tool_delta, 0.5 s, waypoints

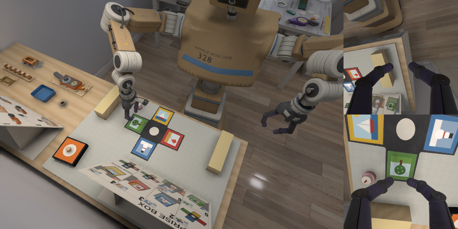R -166 731 470, 0 100 -1, -35 -1 -94, 24, tips 0 -21 145, 0 19 145. L 395 617 341, -12 99 4, 80 12 -58, 28, tips 0 23 146, 0 -22 147. Base. Camera 831, 2 84 54, 100 -2 0

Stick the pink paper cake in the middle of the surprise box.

R483450503500500411524t500489501i500513502 L430412531556509401501t500500500i500500500
